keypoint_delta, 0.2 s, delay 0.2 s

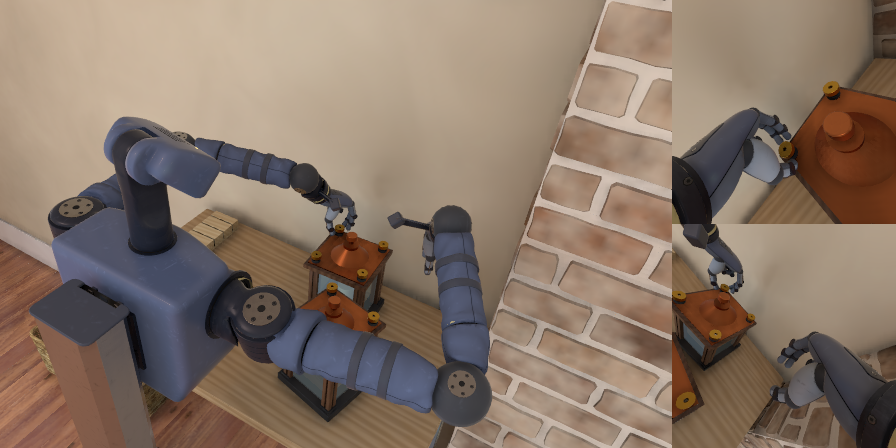R 261 792 921, 1 100 5, 18 -6 98, 37, tips 15 21 125, 23 72 125, 6 73 125, -10 40 66, -21 39 59. L 75 921 1189, 4 100 3, -79 5 -61, 32, tips 16 -23 124, 24 -71 125, 6 -70 125, -10 -40 64, -21 -39 58. Base. Camera 1994, 4 61 79, 100 -7 0

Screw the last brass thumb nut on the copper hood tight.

R501500500500499500500499500t500500500i500500500m500500500r500500500l500500500 L507500497528499491454499522t500500500i500500500m500500500r500500502l500500501 B500500500
